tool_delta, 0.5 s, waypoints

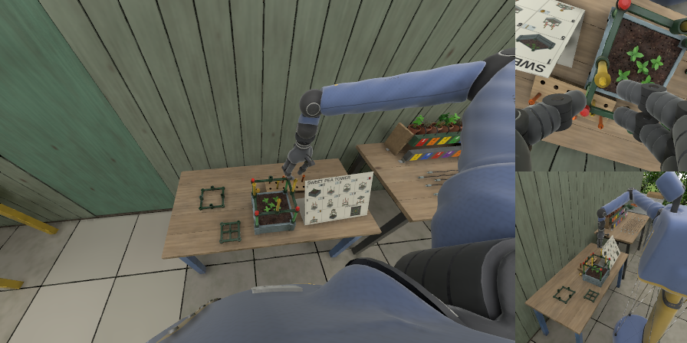R 183 645 540, 0 100 1, -92 1 -38, 29, tips 0 -27 176, 15 25 178, -15 24 178. Base. Camera 1036, 0 76 65, 100 0 0

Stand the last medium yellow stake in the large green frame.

R456495513500499432501t500499500i500499500m500500500 B500500500
